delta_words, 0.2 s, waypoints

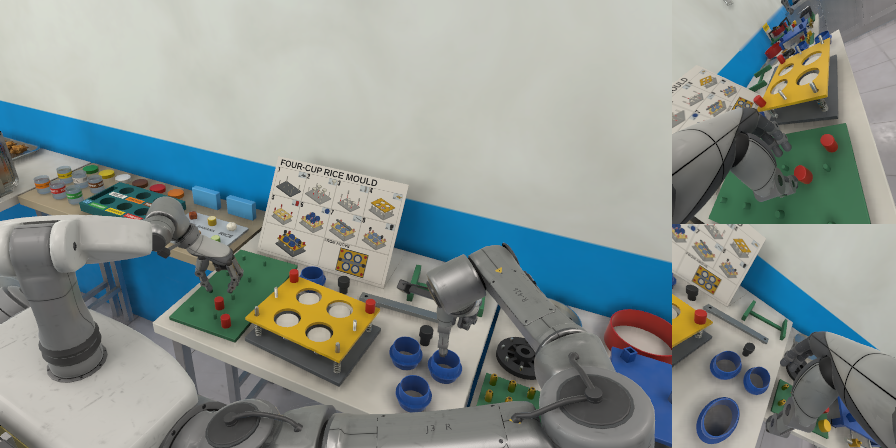R 245 706 742, 0 100 0, 51 0 86, 77, tips 11 5 134, 26 97 136, 7 98 135, -11 43 71. L -279 812 1012, 0 100 0, -99 0 -11, 37, tips 14 -24 134, 26 -77 135, 6 -77 135, -11 -44 71. Base. Camera 893, 1 52 85, 100 -3 0

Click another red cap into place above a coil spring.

R right 0 open 1t500500500i500501500m500500500r500500500 L left 7 down 10 near 1 cw 2 open 1t501499500i500499501m499500500r500500499 B500500500
